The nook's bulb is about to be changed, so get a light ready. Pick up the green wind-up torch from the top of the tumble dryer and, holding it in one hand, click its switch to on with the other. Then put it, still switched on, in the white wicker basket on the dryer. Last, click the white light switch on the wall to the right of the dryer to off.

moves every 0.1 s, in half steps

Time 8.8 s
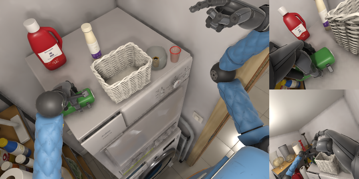C555 R539576343419522445441460570000t535577594i530610620m506540565r487538560e575650367 L428646344506599513545509411062t517501623i526422625m506423625r485423621e435641249

Li500505500m500505500r500505500
L502496494i500505500m500502500r500505500
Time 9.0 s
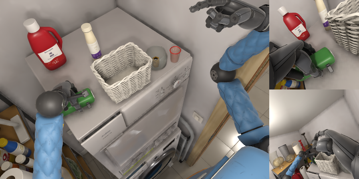C555 R539576343419522445441460570000t535577594i530610620m506540565r487538560e575650367 L428646344506599513545509411060t517501623i526424625m506425625r485425621e435641249

L502494492i499505500m500499500r500505500
Li500502500r500501500
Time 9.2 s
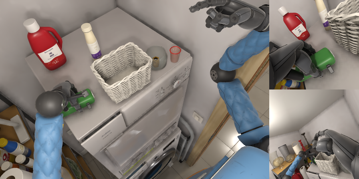C555 R539576343419522445441460570000t535577594i530610620m506540565r487538560e575650367 L428646344506599513545509411059t517502623i526427625m506427625r485427621e435641248

Lt500483501i499507499m500505499r500502500
Lt501465498i499515496m500510497r500504499
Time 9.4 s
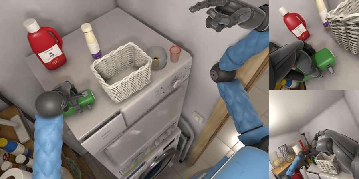C555 R539576343419522445441460570000t535577594i530610620m506540565r487538560e575650367 L428646344506599513545509411058t517501623i526428625m506426625r485428621e435641248

Lt503452493i498523493m500514496r500506498
R500502496 Li498523492m500512496r501507498
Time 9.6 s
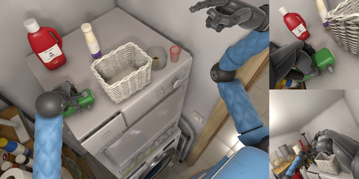C555 R539576343419522445441460570000t535577594i530610620m506540565r487538560e575650367 L428646344506599513545509411054t517498624i526428625m506428624r485428621e435641248

R496508494498498500500e506514506 Lt503454492i498525492m500514496
R490516494494498500500e514528512 L502482496
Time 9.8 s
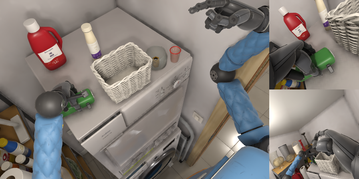C555 R539577343420522444441461570000t535577594i530610620m506540565r487538560e576651367 L428646344506599513545509411054t517498624i526428625m506428624r485428621e435641248

R488524496492498500500e506534510 L504466494500500498500
R482534498490496498500e492542506 L506442490500496496500
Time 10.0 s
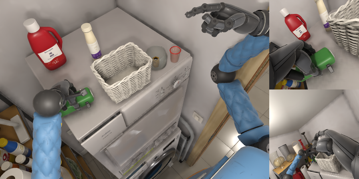C555 R537579343420520444441462571000t535577594i530610620m506540565r487538560e577655368 L428644344506599513545509411053t517498624i526428625m506428624r485428621e436640249

R478540498490494498500 L508420486500492492500
R476542496488494498500 L518408484502490490500
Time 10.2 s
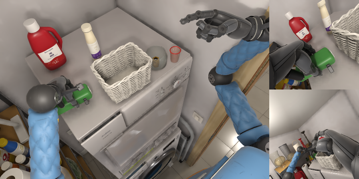C555 R534585343421518441439466571000t535577594i530610620m506540565r487538560e575660369 L429635342509599513548507413053t517498624i526428625m506428624r485428621e440635251

R474542496488496498500 L526406482504486488500
R474544496488496498500 L540410481506482488500
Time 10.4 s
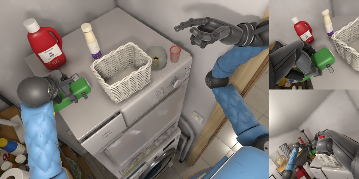C555 R531590343422515439437470572000t535577594i530610620m506540565r487538560e573666369 L431625341513598515553506415053t517498624i526428625m506428624r485428621e446628253

R474544496488494498500 L554418483508478488500
R476544496488494498500 L568428491508476492500
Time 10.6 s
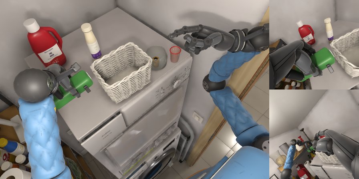C555 R529594343423513437436473572000t535577594i530610620m506540565r487538560e571672369 L435618340516597518558506419053t517498624i526428625m506428624r485428621e451623253

R476544498488496498500 L578440499510474496500
R476546498488496498500 L586452503512474500500
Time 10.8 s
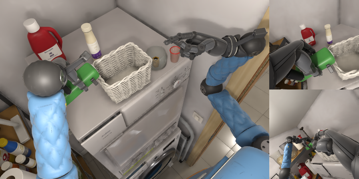C555 R526599343425511435434477572000t535577594i530610620m506540565r487538560e570678368 L443610340517596523566507425053t517498624i526428625m506428624r485428621e455619253

R476546498488496498500e478556484 L590458506512476502500
R474544496488496498500e480554482 L594466510512476504500
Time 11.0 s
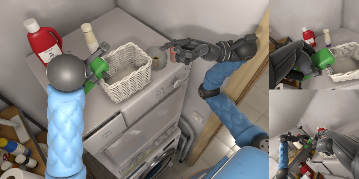C555 R523604343426508433433481572000t535577594i530610620m506540565r487538560e568684366 L453605341514595529573510432053t517498624i526428625m506428624r485428621e459616254

R474542494488496498500 L594470510512474504500
R476534494490496498500 L594474510510476504500
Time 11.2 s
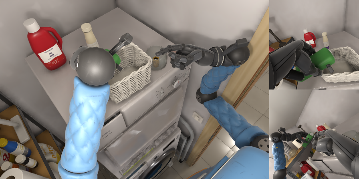C555 R519610343427504432432486572000t535577594i530610620m506540565r487538560e566690365 L466601344508593536580515443053t517498624i526428625m506428624r485428621e465613255

R478526494494496498500 L592474510510478506500
R482514494496498500500 L574480507510482506500
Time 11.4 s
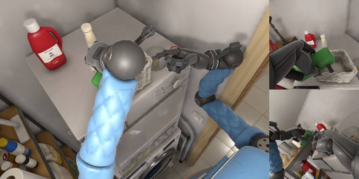C555 R517613343428503430431488571000t535577594i530610620m506540565r487538560e565693363 L476599345503592540585519451053t517498624i526428625m506428624r485428621e473610257

R486504492498500500500 L548484501508488504500e548486505
R490498492 L520492496502494500500e530490499
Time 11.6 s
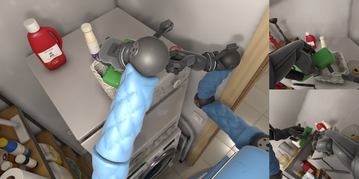C555 R515614343428502430431489571000t535577594i530610620m506540565r487538560e564694362 L482597347499590543587522456053t517498624i526428625m506428624r485428621e478609257

L504494494
L498496494500500500500
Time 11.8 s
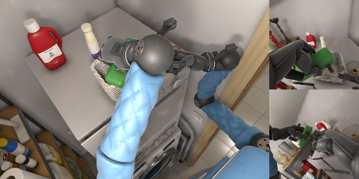C555 R515614343428502430431489571000t535577594i530610620m506540565r487538560e564694362 L483597346499590543587522456053t517498624i526428625m506428624r485428621e480608257

hold
hold
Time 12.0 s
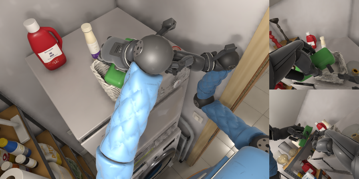C555 R514614343428502430431489571000t535577594i530610620m506540565r487538560e564694362 L482597347499590543587522456053t517498624i526428625m506428624r485428621e480608257

L502496494
R504496494
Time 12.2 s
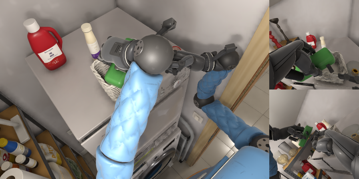C555 R515614343428502430431489571000t535577594i530610620m506540565r487538560e564694362 L482597347499590543587522456053t517498624i526428625m506428624r485428621e480608257

R504494492 L500496492
hold
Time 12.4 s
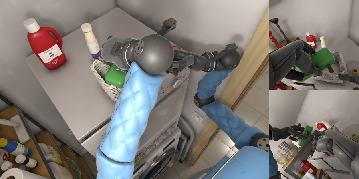C555 R515614343428502430431489571000t535577594i530610620m506540565r487538560e564694363 L482597347499590543587522456053t517498624i526428625m506428624r485428621e480608257

R500498492
R500498494
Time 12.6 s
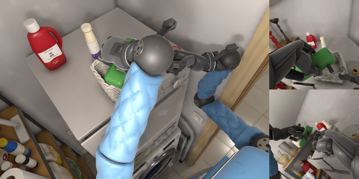C555 R515614342428502430431489571000t535577594i530610620m506540565r487538560e564694363 L482597346499590543587522456053t517498624i526428625m506428624r485428621e480608257

hold
R500496494
R488490490
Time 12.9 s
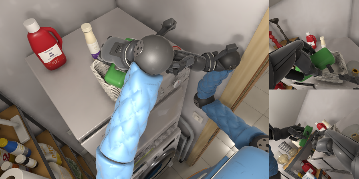C555 R515614342428502430431489571000t535577594i530610620m506540565r487538560e564694363 L482597346499590543587522456053t517498624i526428625m506428624r485428621e480608257

R474484484500498498500e494486502
R472480482e508480510
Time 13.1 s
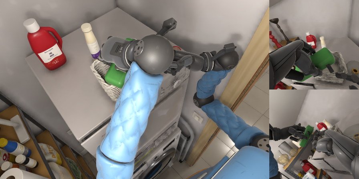C555 R512612341429502430430489571000t535577594i530610620m506540565r487538560e564692363 L482597346499590543587522456053t517498624i526428625m506428624r485428621e480608257

R478476484500498500500e506478508
R490474486
